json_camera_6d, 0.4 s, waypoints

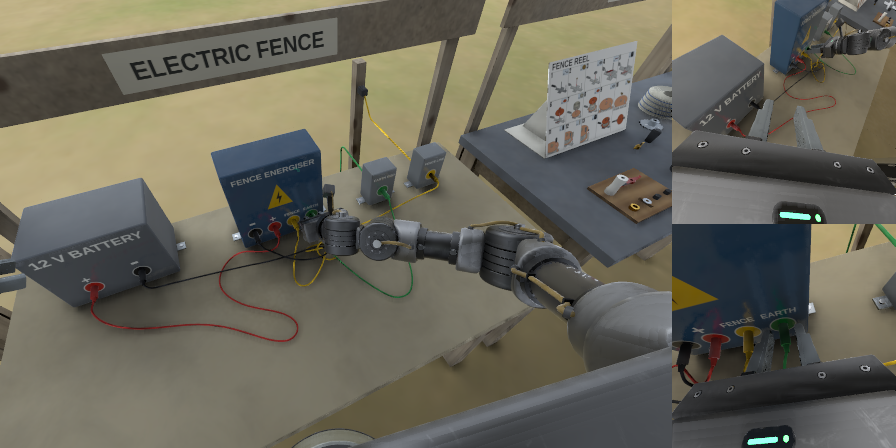R -58 -15 826, -34 -18 92, 91 -32 27, 30. L -462 72 438, 50 -13 86, 79 48 -39, 30. Base. Camera 681, 0 -64 -77
{"right": {"position": [-0.058, -0.015, 0.826], "rotation": [-0.250, -0.929, -0.273, 0.908, -0.322, 0.268], "gripper": 0.030}, "left": {"position": [-0.462, 0.072, 0.438], "rotation": [0.359, -0.870, -0.338, 0.788, 0.476, -0.390], "gripper": 0.030}, "base": [0.000, 0.000, 0.000]}

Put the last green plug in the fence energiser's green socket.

{"right": {"position": [-0.010, 0.006, 0.679], "rotation": [-0.389, -0.856, -0.341, 0.751, -0.509, 0.420], "gripper": 0.030}, "left": {"position": [-0.462, 0.072, 0.438], "rotation": [0.359, -0.870, -0.338, 0.788, 0.476, -0.390], "gripper": 0.030}, "base": [0.000, 0.000, 0.000]}
